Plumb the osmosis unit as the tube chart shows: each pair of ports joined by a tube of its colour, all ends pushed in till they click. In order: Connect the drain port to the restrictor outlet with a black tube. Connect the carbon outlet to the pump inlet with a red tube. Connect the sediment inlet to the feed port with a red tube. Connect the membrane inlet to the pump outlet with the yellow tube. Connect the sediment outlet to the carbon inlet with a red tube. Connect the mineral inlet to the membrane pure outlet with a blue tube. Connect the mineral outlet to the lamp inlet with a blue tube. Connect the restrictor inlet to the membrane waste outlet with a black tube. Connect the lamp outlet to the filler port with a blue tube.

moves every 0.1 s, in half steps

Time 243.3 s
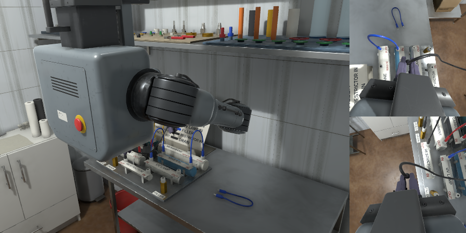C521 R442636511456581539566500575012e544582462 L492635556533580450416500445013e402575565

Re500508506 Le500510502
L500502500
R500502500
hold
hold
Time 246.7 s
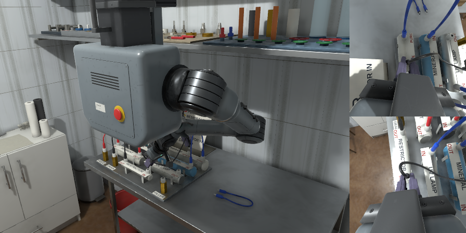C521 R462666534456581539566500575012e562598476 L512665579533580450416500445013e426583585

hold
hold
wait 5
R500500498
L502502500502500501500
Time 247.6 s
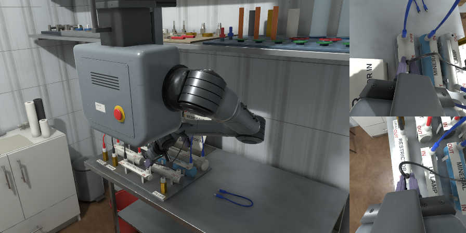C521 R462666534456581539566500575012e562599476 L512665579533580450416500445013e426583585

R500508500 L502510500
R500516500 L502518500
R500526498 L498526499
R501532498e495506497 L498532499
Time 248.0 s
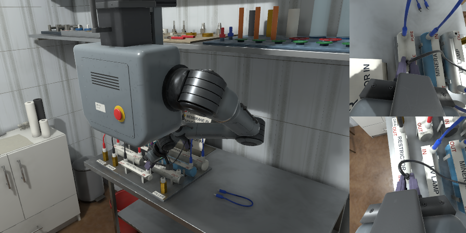C521 R462669534456580539566500575012e561600475 L512669579533580450416500445013e427585585

R502536493498500499500 L495536497502500501500
R505540488495500495500 L490540492503498503500
R506544484 L487542491503498505500
R508544482492500494500 L487536489
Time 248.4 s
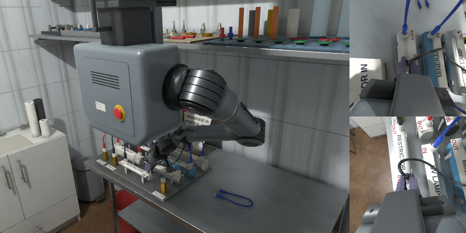C521 R462672534455580540566500575012e562601474 L512671579533580449416500445013e428586584

L485538489
R508536482492500492500
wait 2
R505526486 L490526492
R504516491494500493500 L492516494
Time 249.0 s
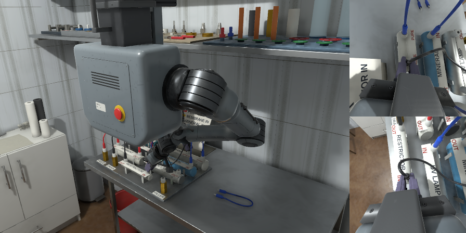C521 R462672534455580540567500575012e561601474 L512671579533580449416500445013e428586584

R502504493497500497500 L495506497503500503500
R501496498 L500496500502500501500
R500494498 L500494500
hold
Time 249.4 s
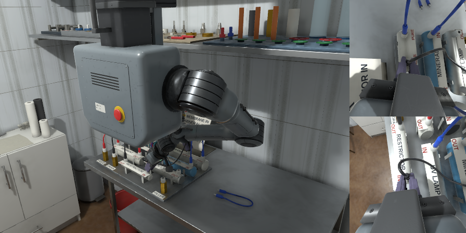C521 R462672534456581539567500574012e561601475 L512671579532581451416500445013e428586584

hold
R500496498500498500518 L500496500500500498518
L500498502
R500498498
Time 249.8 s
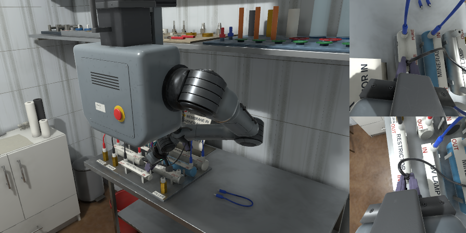C521 R462672534457581539567500575012e561601475 L512671579533581451417501445018e428586584

hold
hold
R502500500
hold
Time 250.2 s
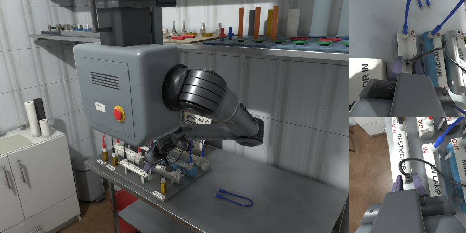C521 R462671534456581539566500575030e561600475 L512671579533581451416501445031e428585584

hold
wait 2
R502498500 L498498500
R503492497 L497492503
R510482491 L493482512
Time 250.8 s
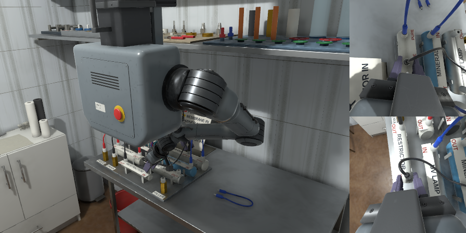C521 R462670533456581539566500575030e561600475 L512670579533581451416500445031e427585584

R515472486e521484495 L490472519
R519466485e526480496 L487466524500500502500
R519462485502498500497e526478496 L490462525504500501506
R519448487507490496500 L502458533515500502500
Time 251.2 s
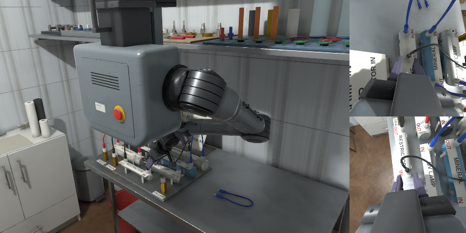C521 R466663530456581539566499575030e567596474 L510663584533582452417501445031e425581586

R522434488513478493500 L514450542528500503500
R538420488521462486500 L527440551540500503500
R555414482531446482500 L534434555548500503500
R568424477538440478500e572418459 L540430544552496502500
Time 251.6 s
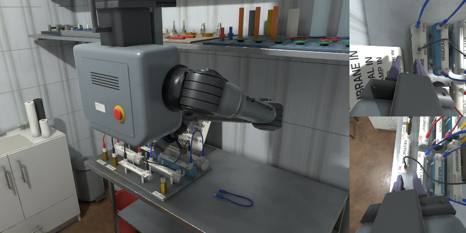C521 R474646527453579540542481589027e577583472 L514650595531592477416514447037e425573589

R574442473540440478500 L545428524551492500500
R572466474540440478500 L549428490544486495500
R572486476542440479500 L556430459536484489500e530474503
R574498473542440479500 L554440435523482486500
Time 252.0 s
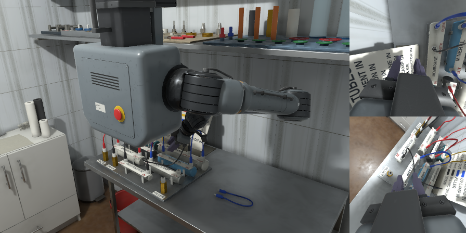C521 R490637521447574541495449586027e591571456 L525634594535593512422536448037e429567590

R576500473544440477500 L548454418510482483500e535486500
R574500473546442476500 L538476402499482480500e531488499
R574498475548444478500 L530490389493482479500
R574500475548444478500 L526498380485482479500
